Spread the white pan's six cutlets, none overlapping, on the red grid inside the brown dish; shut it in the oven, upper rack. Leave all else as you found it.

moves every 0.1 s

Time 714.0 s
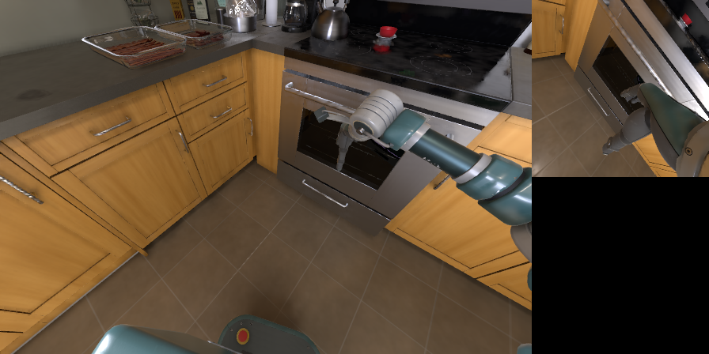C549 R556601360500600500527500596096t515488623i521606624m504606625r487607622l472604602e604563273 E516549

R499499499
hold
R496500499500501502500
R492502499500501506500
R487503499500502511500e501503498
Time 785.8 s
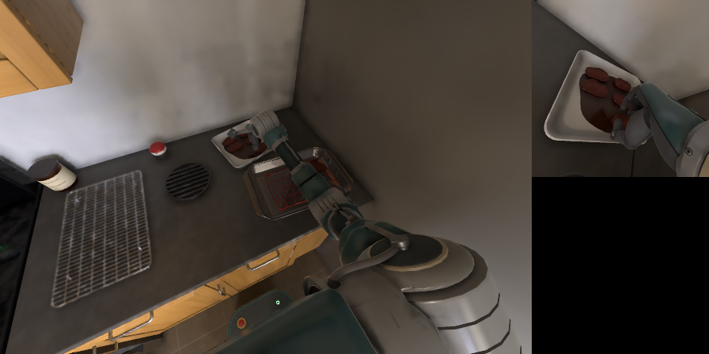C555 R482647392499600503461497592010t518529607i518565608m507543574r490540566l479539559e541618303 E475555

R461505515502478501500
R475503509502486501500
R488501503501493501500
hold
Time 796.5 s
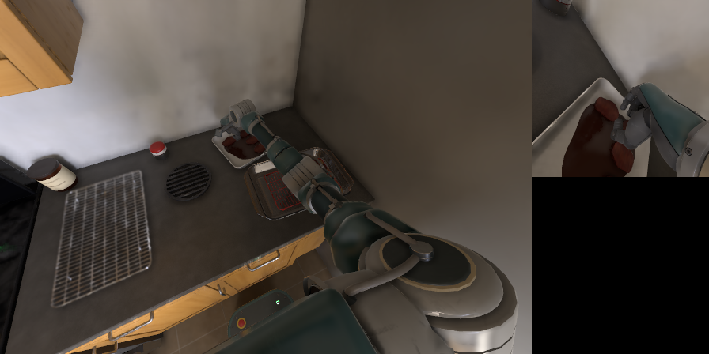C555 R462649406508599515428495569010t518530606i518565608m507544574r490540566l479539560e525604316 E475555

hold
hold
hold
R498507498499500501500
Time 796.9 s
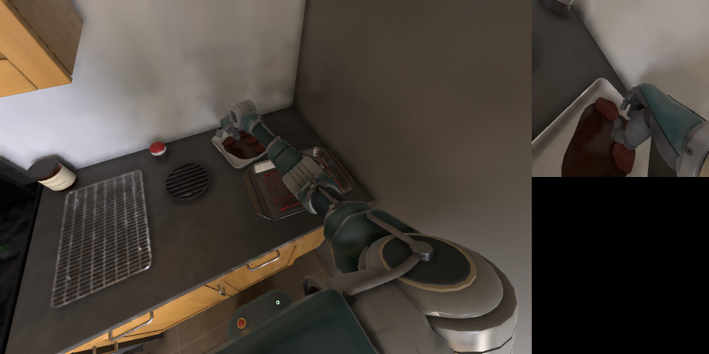C555 R462649406507599515428494569010t518530606i518565608m507544574r490540566l479539560e525604316 E475555

R496514498498500502500
R495522497497500502500
R495525497498499502500
R497522497498500502500
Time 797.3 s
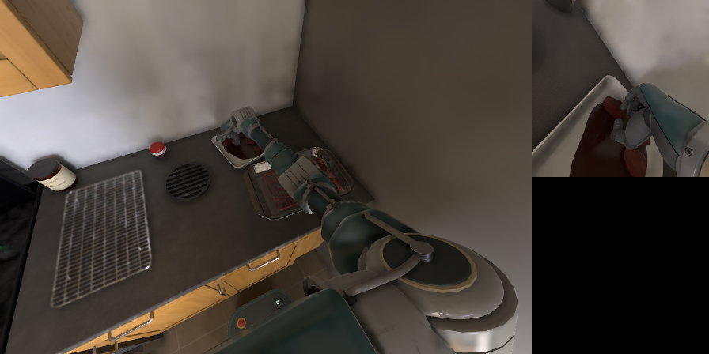C555 R460657406504599512428495569010t518530606i518565608m507544574r490540566l479539560e522604315 E475555

R498515498499500501500
R500508498500500500500
hold
hold
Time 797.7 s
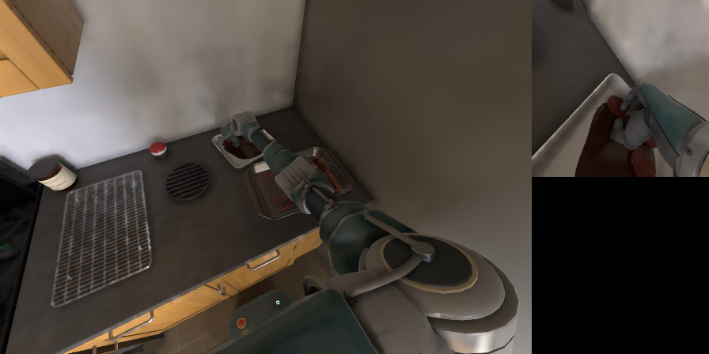C555 R459660407502599512428493569009t518530606i518563606m507544574r490540566l479539560e520604316 E475555

hold
Rt500505500i500497502
hold
Ri500497502
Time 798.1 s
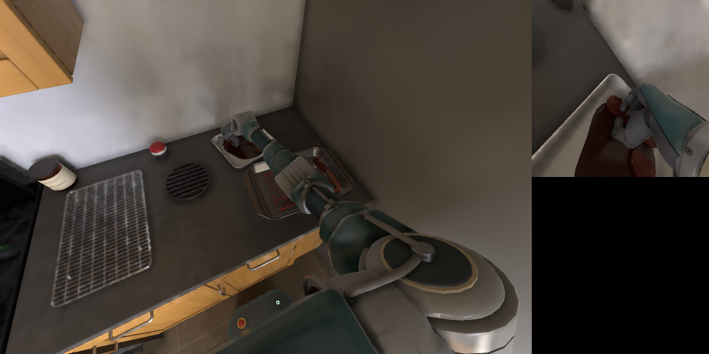C555 R459660407502599512428493569004t518533606i518561607m507544574r490540566l479539560e520604316 E475555

Rt500502500i500497501
Rt500502500i500497501
Rt500502500i500501501
Rt500503500
Rt500503500
Rt500503500i500502502
Rt500503500
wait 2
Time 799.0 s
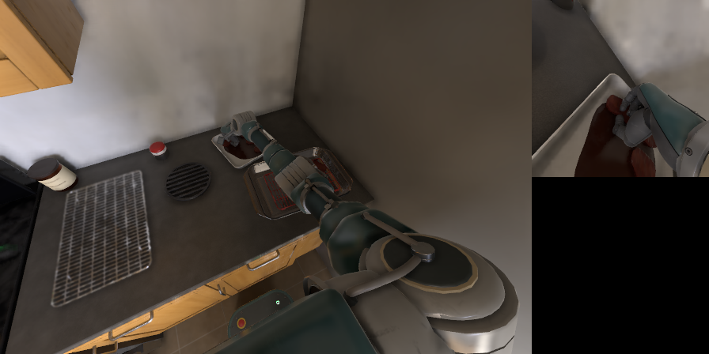C555 R459660407502599512428493569000t518538607i518561606m507544574r490540566l479539560e520604316 E475555

Rt500502499i499501501
Rt500503499
hold
Rt500503500i500502502
hold
Rt500503500
Rt500504499
hold
Rt500504499
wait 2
Rt500503499
Rt500504499
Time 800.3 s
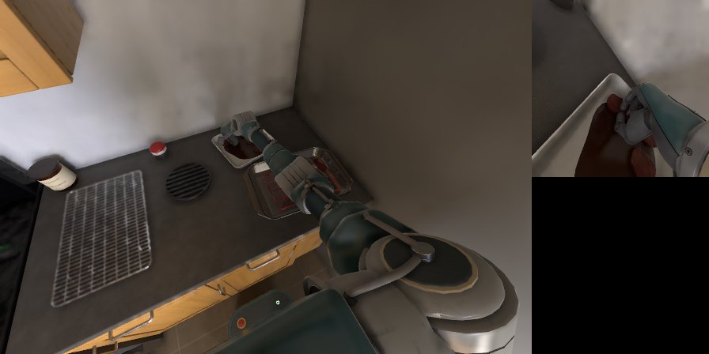C555 R459660407502599512428493569000t517543607i518562606m507544574r490540566l479539560e520604316 E475555

hold
Rt501500499i500500501
Rt501503498i500497500m500500498r500500498l500500499
Rt501505496i500495499m500500497r500500497l500500497
Rt501506496m500500497l501500497
Rm500500497r500500497
Rm500500497r500500497l501501497
R501502496m500500497
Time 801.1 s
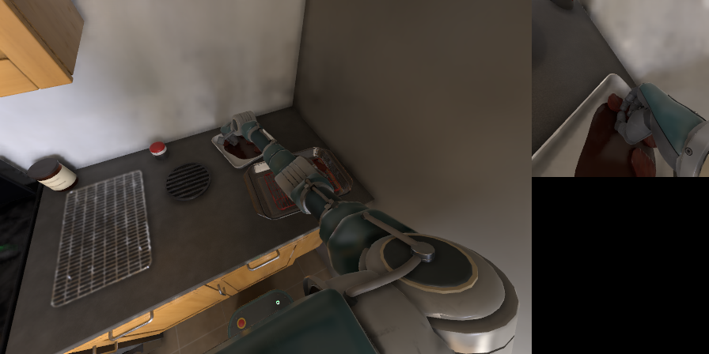C555 R459660407502599512428493569000t518545605i518561606m507544570r491540562l480539556e520604316 E475555

R501497497m500500497r500500497l500500498
R502491497m500500497r500500497l500500498
R501485497m500500497l500500498
R502477495i501496498m500500497r499501498
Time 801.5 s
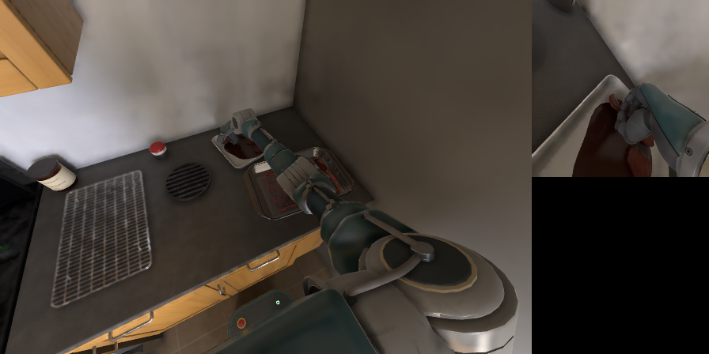C555 R460657406503599511428494569000t518546605i518561607m507544566r491540559l479540553e522604315 E475555

R502469492500501500500m500500497l500501499
R504467488498504501500m500501498r500501498l500501499
R505471485495508504500l500501499
R505478484494509505500r500501499l500501499
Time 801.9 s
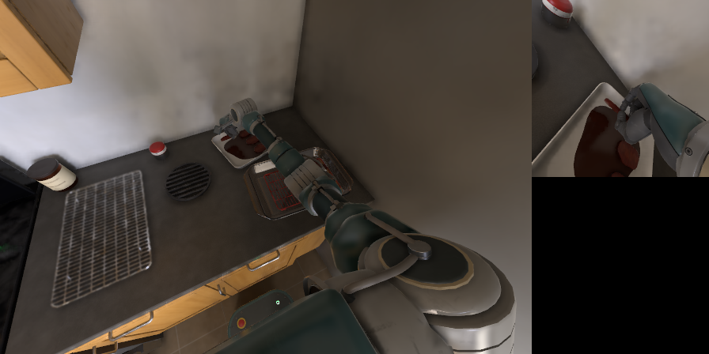C555 R461646403502600509430495572000t518546604i518561607m507545563r490541557l479541552e527606315 E475555

R504485487495508504500r499502499
R502492491497505502500
R500496496498503501500
R500498498499501500500
